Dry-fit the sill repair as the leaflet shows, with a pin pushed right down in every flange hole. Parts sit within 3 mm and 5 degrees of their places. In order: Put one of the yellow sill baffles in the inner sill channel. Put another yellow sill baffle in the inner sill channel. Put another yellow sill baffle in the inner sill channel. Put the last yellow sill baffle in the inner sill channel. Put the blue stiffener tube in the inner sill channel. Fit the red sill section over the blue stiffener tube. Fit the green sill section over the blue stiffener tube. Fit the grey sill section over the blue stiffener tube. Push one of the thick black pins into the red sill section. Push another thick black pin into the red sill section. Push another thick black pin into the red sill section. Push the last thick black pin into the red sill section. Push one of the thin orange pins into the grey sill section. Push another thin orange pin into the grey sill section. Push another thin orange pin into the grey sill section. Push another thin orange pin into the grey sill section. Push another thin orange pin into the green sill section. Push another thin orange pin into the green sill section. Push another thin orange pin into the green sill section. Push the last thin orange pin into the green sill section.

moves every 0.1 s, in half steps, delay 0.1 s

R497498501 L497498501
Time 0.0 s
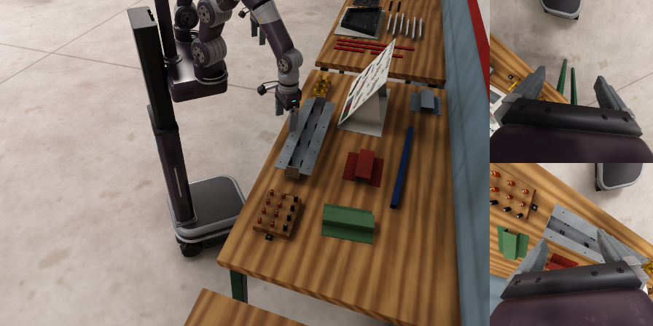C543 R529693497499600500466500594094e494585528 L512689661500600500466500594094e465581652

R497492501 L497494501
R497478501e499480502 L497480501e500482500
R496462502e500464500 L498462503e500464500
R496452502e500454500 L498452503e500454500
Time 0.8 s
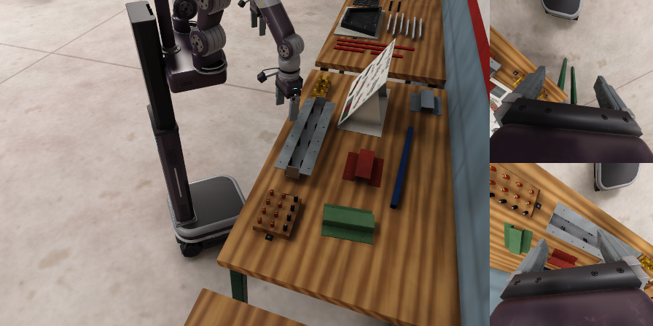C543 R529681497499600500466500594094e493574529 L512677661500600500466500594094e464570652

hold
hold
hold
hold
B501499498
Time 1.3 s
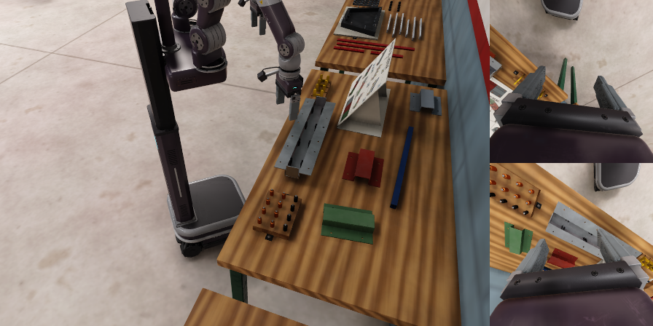C543 R529681497499600500466499594094e494573529 L512677661500600500466500594094e465569652

B503498490
B507495478
L500498500 B511492465
B515489454
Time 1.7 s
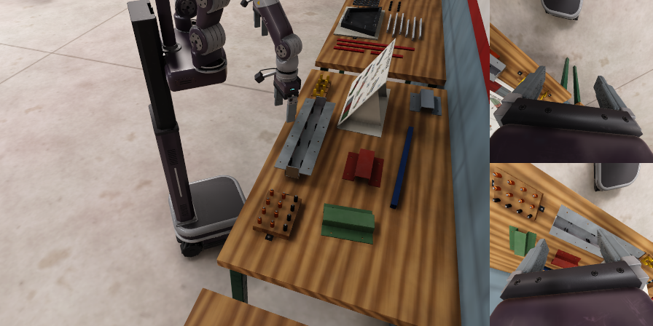C543 R526681492499600500470500595094e493573526 L516677657501600500470501595094e468569650

B518486445
B520484436
B522482429
B523481425
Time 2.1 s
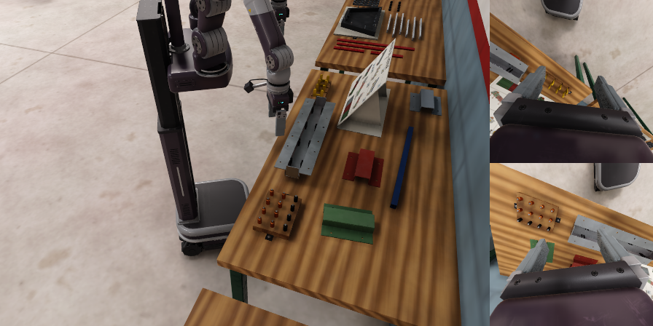C543 R517681474499600500487500599094e490573514 L536677638500600500487500599094e485569641

B524480423
B524480422
B524481424
B523482427
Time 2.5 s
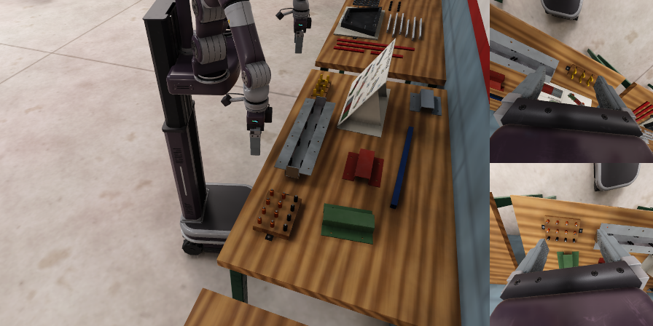C543 R500681452499600501510499599094e482573498 L555677608500600500510500599094e506569622

B521483433
B519485441
B516487450
B512490460
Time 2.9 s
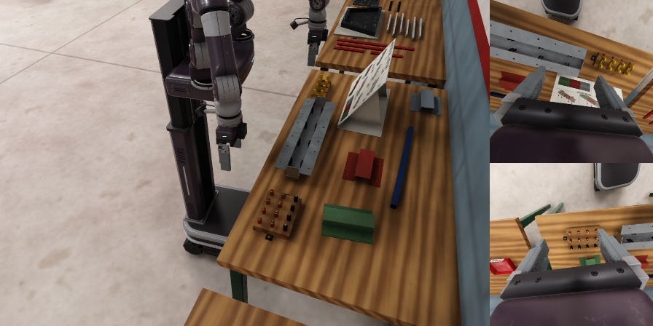C543 R481681437499600501529499596094e473573486 L566677580500600500529500596094e521569603

B509493472
B505497484
hold
hold
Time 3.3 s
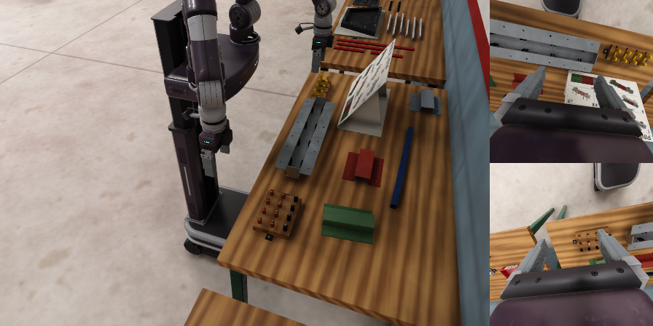C543 R474681433499600501536499593094e467573481 L568677568500600500536500593094e526569593

hold
hold
hold
hold
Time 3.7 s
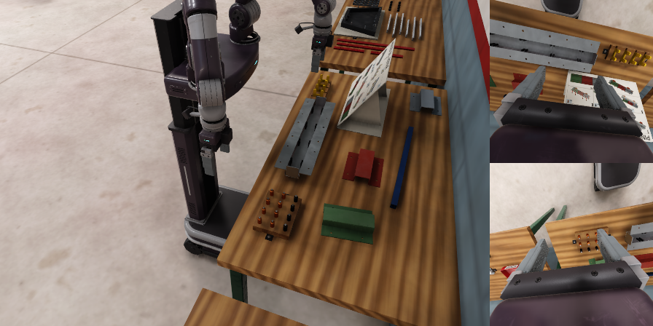C543 R474681434499600501536500593094e468573481 L568677569500600500536500593094e527569593

hold
hold
L503516521500500500494
L510536540500500500482
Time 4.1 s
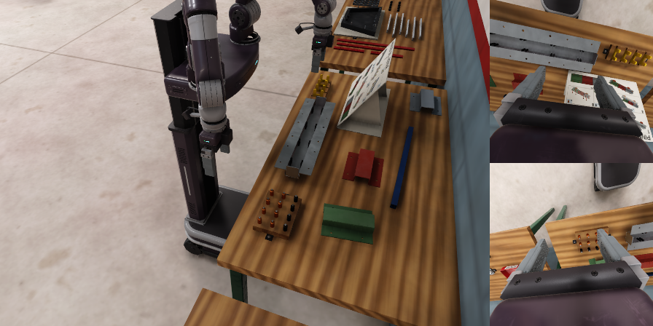C543 R474681433499600501536499593094e468573481 L569678570500600500536500593088e527569593

L517560560
L523576576500500500487
L527584585
L527586588501500498488
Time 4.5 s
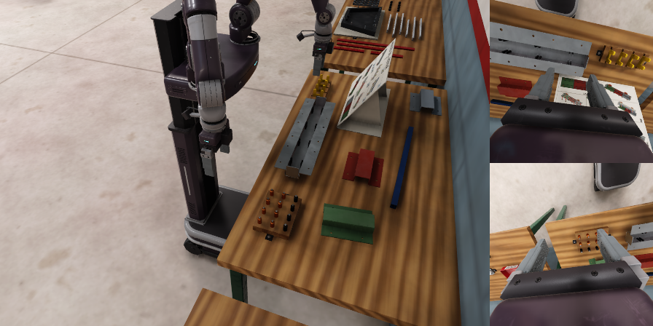C543 R474681433499600501536499593094e468573481 L573691583499600500536501593063e535574595

L526588590
L525588589499500497486
L525588589
L526586587501500498491
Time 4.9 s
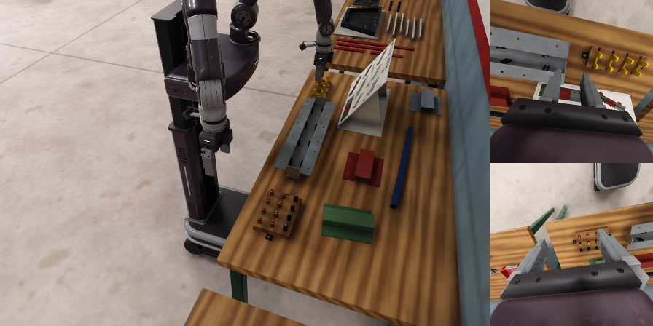C543 R474681433499600501536499593094e468573481 L579711601499600499536501593037e551587603

L523576576
L517564563
L509550541
L506540525
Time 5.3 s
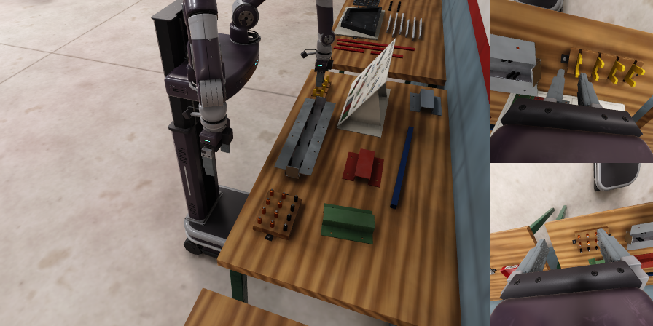C543 R474681434499600501536499593094e468573481 L583726616499600499536501593028e561601614

L503522511
hold
hold
hold
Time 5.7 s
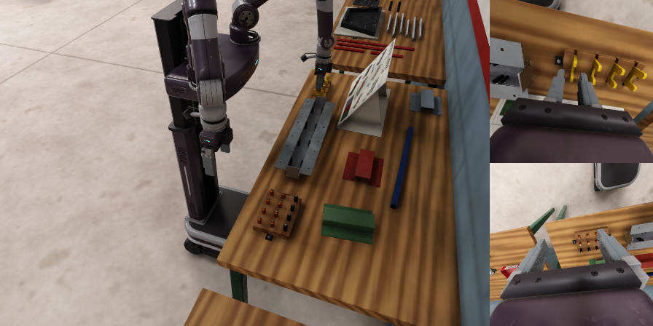C543 R474681434499600501536500593094e468573481 L584731618500600500536500593028e563606616

hold
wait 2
L496498502
hold
hold
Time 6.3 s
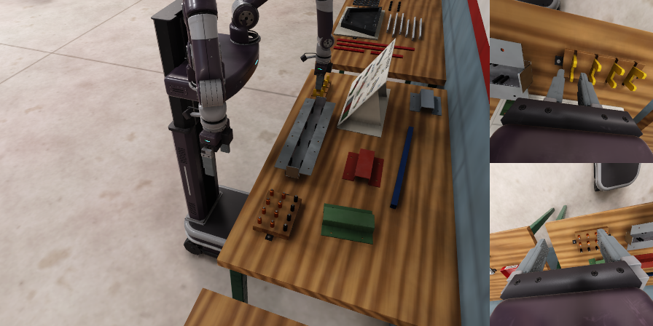C543 R474681434499600501536500593094e468573481 L584730618500600500536500593028e563606616

hold
L498538506
L499572509500500500493
L498562506
L498532503
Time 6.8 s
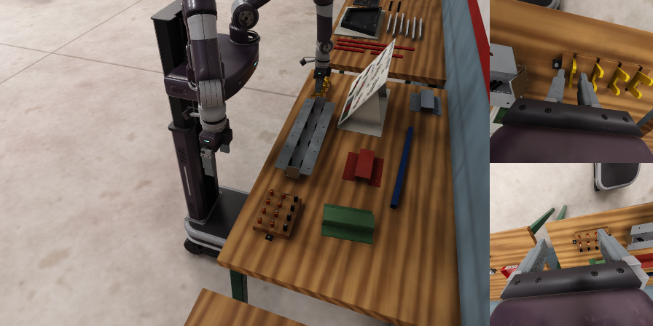C543 R474681433499600501536499593094e468573481 L584738619500600500536500593021e566613617

L497510501
L497500501500500500479
hold
hold
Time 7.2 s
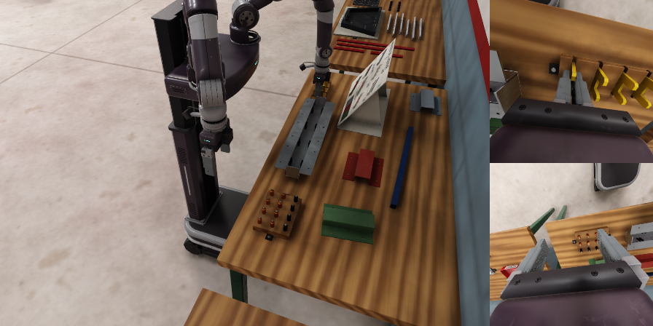C543 R474681434499600501536500593094e467573481 L584742619500600500536500593009e567617618

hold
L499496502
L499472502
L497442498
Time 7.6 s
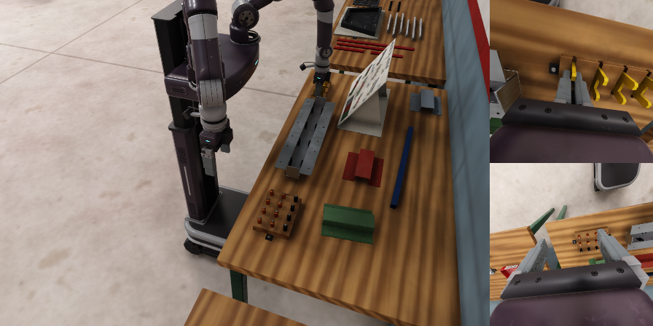C543 R474681434499600501536500593094e468573481 L584742619500600500536500593009e567617618

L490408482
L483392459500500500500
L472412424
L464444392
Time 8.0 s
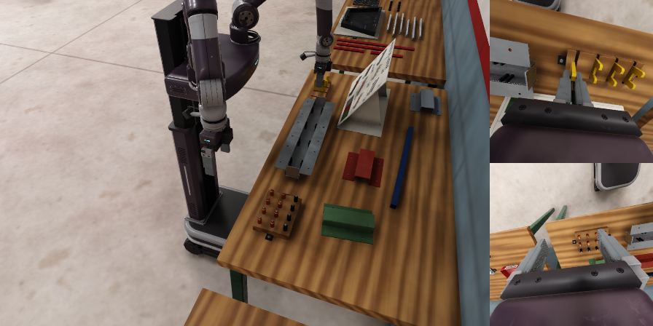C543 R474681434499600501536500593094e468573481 L582725615501600500536500593010e560601614

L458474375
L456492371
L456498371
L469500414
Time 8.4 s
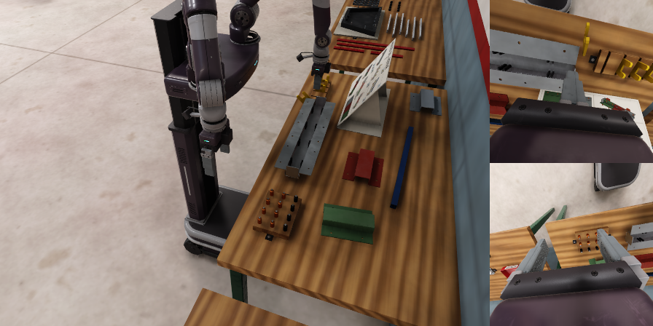C543 R474681433499600501536500593094e468573481 L575717590500600501536499593000e554593595

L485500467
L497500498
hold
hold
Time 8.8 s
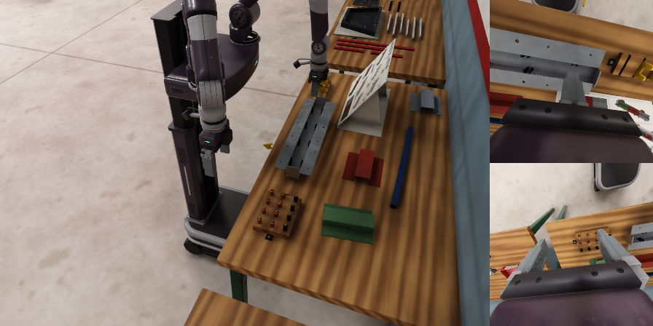C543 R474681433499600501536500593094e468573481 L571717578500600500536500593000e551594587

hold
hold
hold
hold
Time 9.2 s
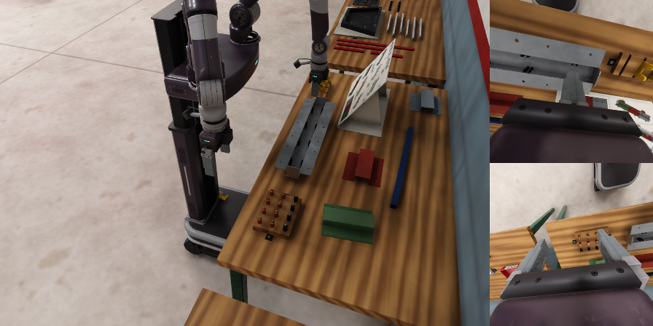C543 R474681433499600501536499593094e468573481 L571718578500600500536500593000e551594587

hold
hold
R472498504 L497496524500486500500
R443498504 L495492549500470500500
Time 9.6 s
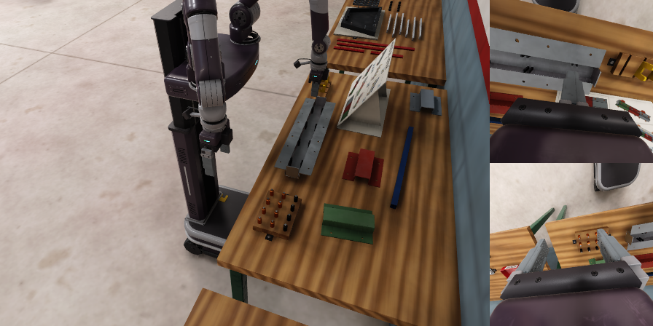C543 R473681433499600501536499593094e467573481 L571717579500600500535500594000e551593588

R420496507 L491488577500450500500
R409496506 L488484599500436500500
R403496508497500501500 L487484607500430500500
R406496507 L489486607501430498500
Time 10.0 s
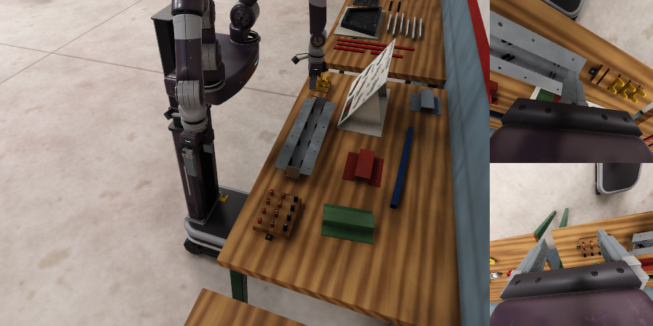C543 R459681434500600501536499593094e460573481 L570715593500600499503501600000e551591598

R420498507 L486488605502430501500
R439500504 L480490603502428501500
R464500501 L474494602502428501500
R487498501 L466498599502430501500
